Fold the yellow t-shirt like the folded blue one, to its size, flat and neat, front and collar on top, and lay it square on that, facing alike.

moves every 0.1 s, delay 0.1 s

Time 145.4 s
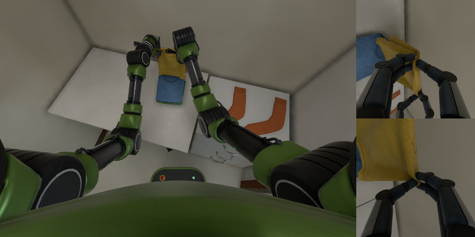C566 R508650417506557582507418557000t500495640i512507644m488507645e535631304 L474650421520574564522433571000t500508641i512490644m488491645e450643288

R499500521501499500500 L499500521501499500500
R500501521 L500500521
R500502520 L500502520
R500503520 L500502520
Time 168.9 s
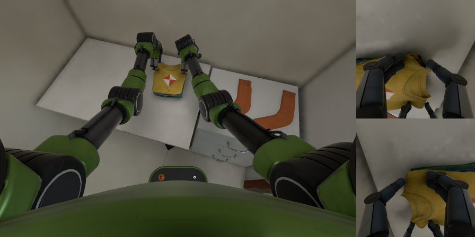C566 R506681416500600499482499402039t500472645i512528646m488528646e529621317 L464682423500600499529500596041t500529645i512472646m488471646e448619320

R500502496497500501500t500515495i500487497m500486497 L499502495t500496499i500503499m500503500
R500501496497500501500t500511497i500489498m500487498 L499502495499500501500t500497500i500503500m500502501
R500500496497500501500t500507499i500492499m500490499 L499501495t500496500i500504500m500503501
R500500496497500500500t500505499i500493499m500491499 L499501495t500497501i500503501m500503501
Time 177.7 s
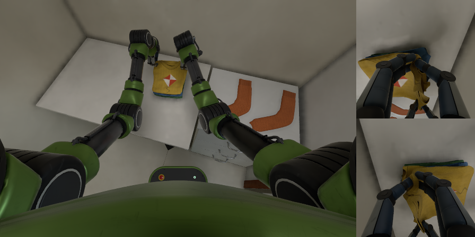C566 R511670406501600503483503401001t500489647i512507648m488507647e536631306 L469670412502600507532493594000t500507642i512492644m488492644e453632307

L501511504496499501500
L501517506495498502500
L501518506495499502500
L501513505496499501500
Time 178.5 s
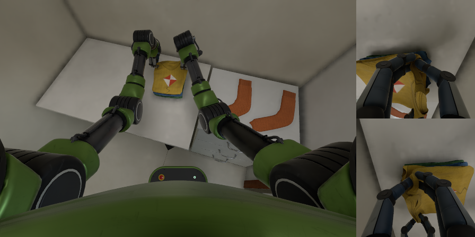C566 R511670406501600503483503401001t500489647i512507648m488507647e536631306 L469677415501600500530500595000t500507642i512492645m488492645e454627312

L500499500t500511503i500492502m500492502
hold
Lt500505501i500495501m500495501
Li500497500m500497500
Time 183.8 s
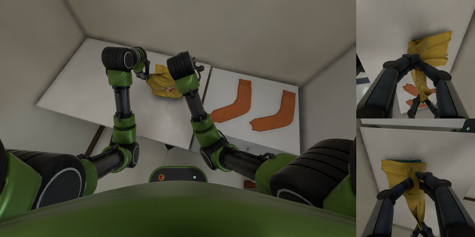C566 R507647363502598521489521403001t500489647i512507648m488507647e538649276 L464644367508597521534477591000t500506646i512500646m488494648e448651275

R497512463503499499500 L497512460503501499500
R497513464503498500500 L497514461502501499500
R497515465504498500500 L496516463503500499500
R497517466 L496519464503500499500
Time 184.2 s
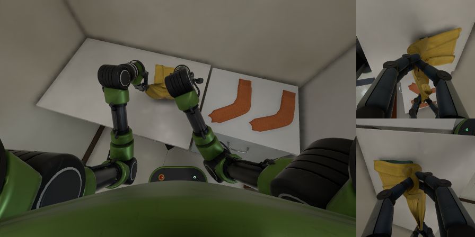C566 R499649352502597525491525404001t500489647i512507648m488506647e538651265 L457646356510596525534474590000t500506646i512500646m488494648e441653258

R498520467503499500500 L497521465503500499500
R497523469503499500500 L497524467503501499500
R497525470504499500500 L497527468
R498527473504499499500 L497529471503501499500
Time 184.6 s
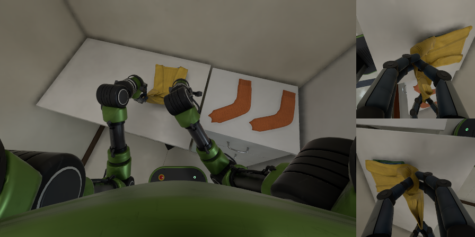C566 R498655342502596528492528404001t500489647i512507648m488506647e545653255 L455653345511595528534470589000t500505646i512501646m488494648e440653240

R498529475503499499500 L498530473
R499530478503499500500 L498532476503501499500
R499532480503499500500 L498533478503500499500
R499533482504499500500 L498535480503500498500
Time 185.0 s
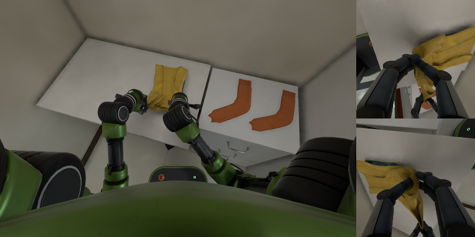C566 R497665335502595532493532406001t500489647i512506648m488506647e553654247 L455663337512594530535467588000t500505646i512501646m488494648e440650224

R499534483504498500500 L499536481503500499500
R499535485504498500500 L499537483504501499500
R499536486 L499538485504501499500
R499535488503499500500 L498537487
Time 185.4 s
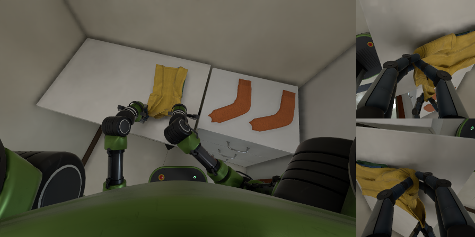C566 R497676330502593536495536407001t500489647i512506648m488506647e560653241 L454675332514593534535464586000t500505646i512501646m488494648e440646212

R499534489503499500500 L498536488503500499500
R499530491503499500500 L499532490503500499500
R500526493503499500500 L500528492
R500520495 L500522495502500499500
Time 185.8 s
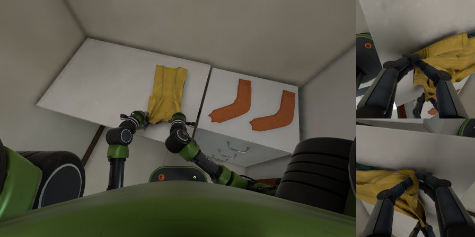C566 R496686327502592539496539408001t500489647i512506648m488506647e564652239 L454686328515592537534461585000t500505646i512501646m488494648e441644207

R500515497 L500516496
R500509498 L500510498
R500505499501500500500
R500502499
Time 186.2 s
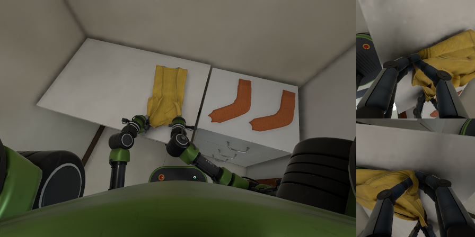C566 R496691327501591540496540409001t500489647i512506648m488506647e566652239 L454691327515591538534459585000t500505646i512501646m488494648e441643205

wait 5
L500500500
hold
hold
L500500500
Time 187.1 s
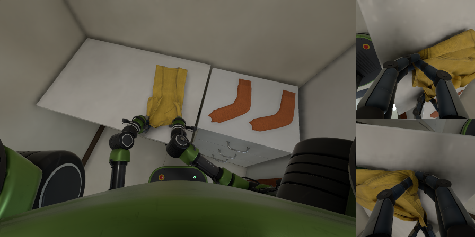C566 R496691326501591541496541409000t500489647i512506648m488506647e566652239 L454691328515591538534459585000t500505646i512501646m488494648e441643206

R500499499497500500500t500520490i500486493m500487493 L500500499498501501500t500484491i500509495m500516492
R500499498493500500500t500511494i500494496m500494496 L500500498494501503500t500493495i500500498m500507495
R500499497489500500500t500500498i500504498m500504499 L500500497490500504500t500503499i500492501m500498498
R500499497487500500500t500495499i500508499m500508500 L500500497488500505500t500511500i500485501m500491499
R499499496486500501500t500495500i500508500m500508500 L500499496487500505500t500509501i500490501m500494499
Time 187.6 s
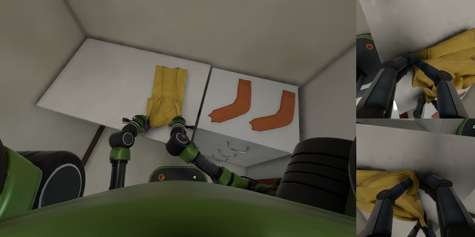C566 R496691326501594534496534406004t500488646i512509646m488509646e563652240 L454692327513594531536466587000t500506644i512496645m488492647e440645209

R499499496486500501500t500491500i500511500m500511500 L500499496486500506500t500513501i500487501m500489500
R499499493487500501500t500493500i500507500m500507500 L499499494487499505500t500506500i500493500m500494500
R499499488490499500500t500496500i500504500m500504500 L499499491490499504500t500505500i500493500m500494500
R498499483492499500500t500498500 L499499487493500503500t500503500m500496500
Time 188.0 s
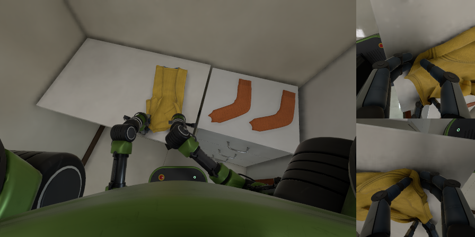C566 R496691324501598519496519402023t500479646i512519646m488520647e560653241 L453692325508598518537481591019t500519645i512483646m488483646e439647214

R498499479494500500500 L499499485494500503500
R498499478494500500500t500499500i500501500m500501500 L499499484495500502500t500502500i500498500
R498499478494500500500 L499499485495500502500
R498495481 L499495486
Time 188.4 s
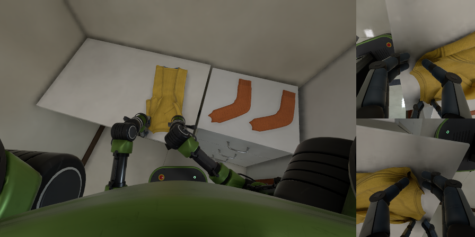C566 R495691317501599512496512401025t500478646i512520646m488520647e561653241 L453692320505599511537488592025t500522646i512480646m488479646e438646212

R499488485497499500500 L499488489497501501500
R500479491499498500500t500499500i500501500m500501500 L499479492t500501500i500499500m500499500
R501471495499497500500 L500470496499502501500
R501466501500496500500t500499500i500502500m500501500 L501465502500502500500i500499500m500499500
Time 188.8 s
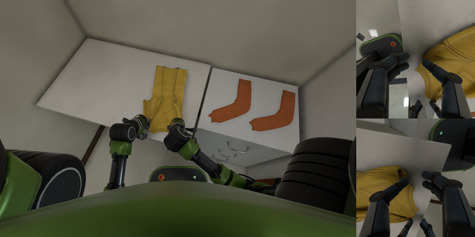C566 R495687313501600509497509400026t500478646i512521647m488521647e562653241 L453688317504600508538491592027t500523646i512479646m488479646e438646212

R502464508500496500500i500501500 L503464509500502500500m500499500
R504465518500495500500t500499500i500501500m500501500 L504465518500502500500t500501500i500499500m500499500
R506466527500495500500 L506466527500502500500
R507471531500496500500 L507470531500502500500
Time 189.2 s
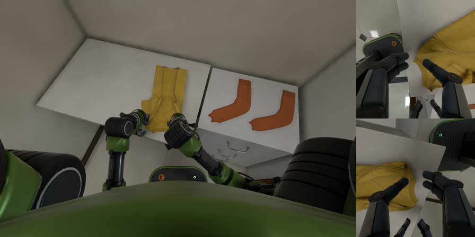C566 R496676316500600509502509400029t500477646i512522647m488522647e557653244 L453676321504600508540491591029t500523646i512478646m488478646e438649220

R507476531500496500500 L508475532500502500500
R505483524 L507483525
R504490515 L504490515
hold
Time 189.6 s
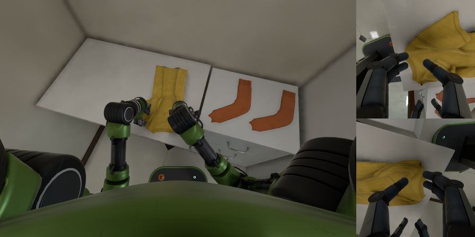C566 R497669325499600509506509401029t500476646i512522647m488522647e552654248 L456669330504600508542491590029t500524646i512478646m488478646e439652233

R501498501
hold
hold
hold
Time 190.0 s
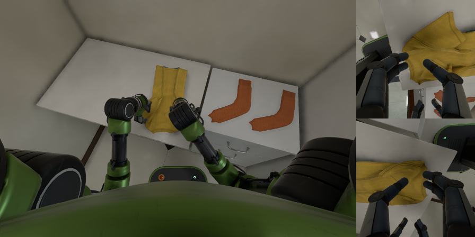C566 R498668326500600509507509401029t500476646i512522647m488523647e552654248 L456668331504600508542491590029t500524646i512478646m488478646e439652234

R501498506t500499500i500501500m500501500 L502500501500501500500
R501496513500501500500t500498500i500502500m500502500 L504501502500502500500
R502493525499501500500i500502500 L507502504499504501500
R503491535499502500500t500497500i500503500m500503500 L509504505499506501500
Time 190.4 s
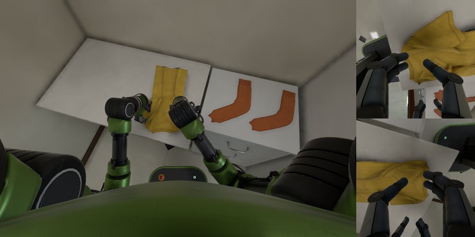C566 R498667330499600508506508401032t500475646i512524647m488524647e549654251 L457669332504600508544491589029t500524646i512478646m488478646e439653235

R504491544499502500500t500498500 L512505507499507501500
R505491549499503500500t500497500i500503500m500503500 L514506509499508501500t500499500
R505491552499503500500 L516507509499509501500
R505492553499503500500t500498500i500503500m500503500 L516508509499509501500i500501500
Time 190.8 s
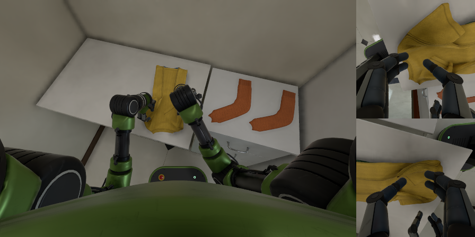C566 R499664345500600507503507400038t500472646i512527647m488527647e542652261 L461671334503600506551493585029t500523646i512478646m488478646e439653239

R504494554499502500500 L516508509499509501500
R504495554499502500500t500497500i500503500m500503500 L516508509499509501500
R503497555499503500500t500498500 L516508509499510501500
R503499555499503500500t500497500i500503500m500502500 L516509509499510500500t500499500
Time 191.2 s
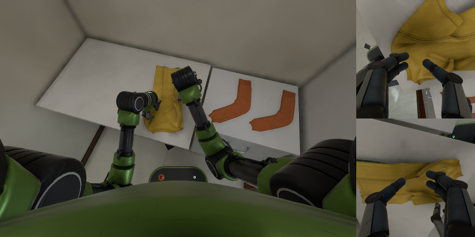C566 R500663362500600505501505400044t500469646i512530647m488530647e536649275 L466674337502600504560495580028t500523646i512478646m488478646e439653243

R502501556499503500500i500502500 L516509508499509501500m500501500
R502502557499503500500t500497500i500503500m500503500 L516509508499509501500
R502504557i500502500 L516510508499509501500
R501505556499502500500t500497500i500503500m500503500 L515511508499509501500t500499500
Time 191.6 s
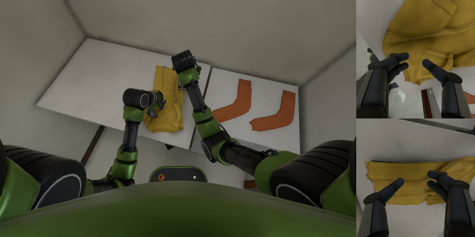C566 R500664378500600503498503400048t500467646i512532647m488532647e533644286 L470676340501600503567497574027t500522646i512478646m488478646e440654247

R501507554499503500500i500502500 L514511508499509501500i500501500m500501500
R500509551t500498500i500502500m500503500 L514511507499509500500
R500513545500503501500t500498500i500502500 L514511506499509500500
R500517538500502501500 L512509505499508500500
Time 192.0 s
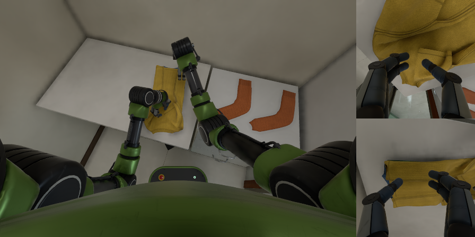C566 R507669395500600501494501400054t500464646i512535647m488535647e536636299 L481683341501600501575499566025t500521646i512479646m488479646e447655249

R500519528500502500500 L510508503499506501500
R500518519 L507506502499504501500
R500512510500501500500
R500506505 L502501500500501500500
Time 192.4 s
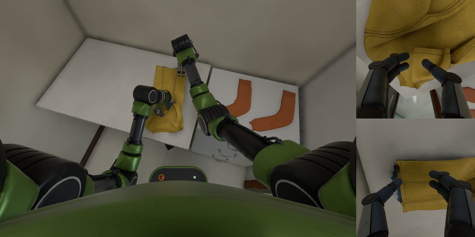C566 R507675403500600500492500400055t500463646i512535647m488535647e535631305 L484685342500600500579500561025t500521646i512479646m488479646e448655252

R500502501
hold
hold
L500503499
L500507499
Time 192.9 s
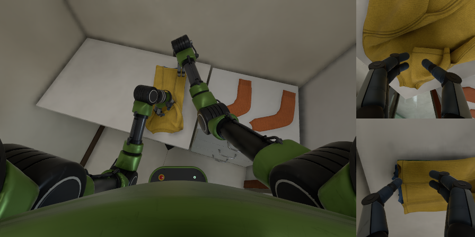C566 R507676404500600500492500400055t500463646i512535647m488535647e535631305 L484685342500600500579500561025t500521646i512479646m488479646e448655252

L500511499
L500514499
L500516499
L500517499
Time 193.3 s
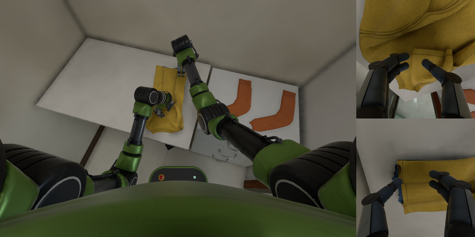C566 R507676404500600500492500400055t500463646i512535647m488535647e535631305 L484689342500600500579500561025t500521646i512479646m488479646e447655250

L500515498
L501513499t500498500i500502500m500502500
Lt500496498i500503499m500503499
L502504500t500497500i500503500m500503500
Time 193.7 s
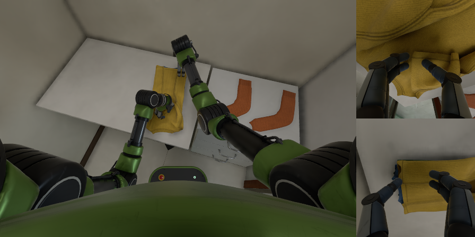C566 R507676404500600500492500400055t500463646i512535647m488535647e535631305 L484694342500600500579500561023t500520645i512480646m488480646e447655249

L502501500t500497500m500501500
L503500501t500492498i500505499m500505499
Lt500485494i500511496m500511496
L503500501t500485494i500512496m500513496
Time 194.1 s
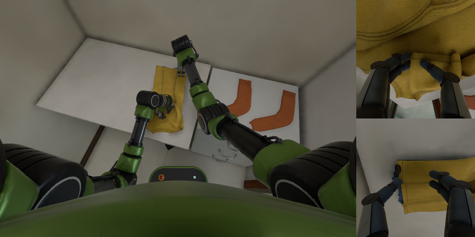C566 R507676404500600500492500400055t500463646i512535647m488535647e535631305 L485694342500600500579500561013t500514644i512484646m488484646e447655250

L502499501i500510497
L502499501t500494498m500506499
Li500506498m500506498
Lt500494498m500506498
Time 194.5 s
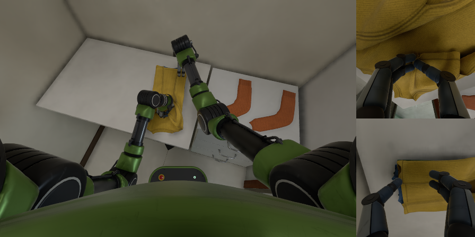C566 R507676404500600500492500400055t500463646i512535647m488535647e535631305 L485694343500600500579500561000t500505641i512492643m488492644e447655250

L501499500i500506498m500506498
Lt500493497
Li500507498m500507498
hold
Lt500492497
Li500507497m500507497
Li500508497
L500499499m500508497
L499496498t500491496
L498493497
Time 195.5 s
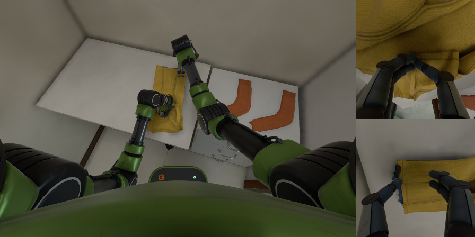C566 R507676404500600500492500400055t500463646i512535647m488535647e535631305 L485694343500600500579500561000t500504642i512493645m488493645e447655251

L496490497
L496488496i500509497
L496488496m500509497
L496489496
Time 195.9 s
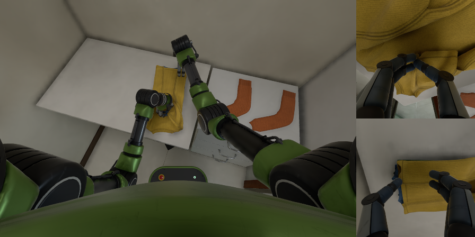C566 R507676404500600500492500400055t500463646i512535647m488535647e535631305 L484691342500600500579500561000t500504642i512493645m488493645e447655250

L497492497t500490495i500509496m500509496
hold
Li500509496m500509496
hold
